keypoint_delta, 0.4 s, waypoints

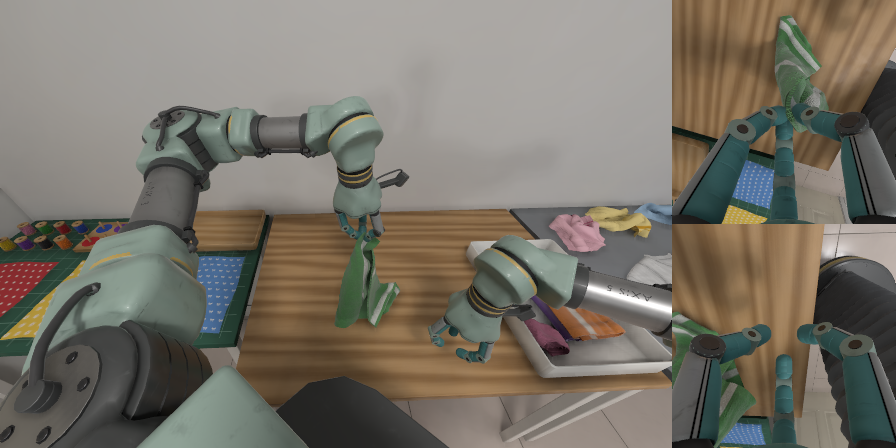R 236 510 246, -5 100 5, -48 2 -88, 30, tips 0 -23 147, 20 12 147, -20 11 147. L 53 362 413, 13 98 16, 73 1 -69, 2, tips 0 17 147, 5 0 149, -5 -2 149. Base. Head 37 39. Camera 1440, 0 63 77, 100 0 0

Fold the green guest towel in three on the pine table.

R500500500498500496503500504i500500501m500500500 L476517500517499486493500509t500482491i473513479m527515479 B500500500 E500500
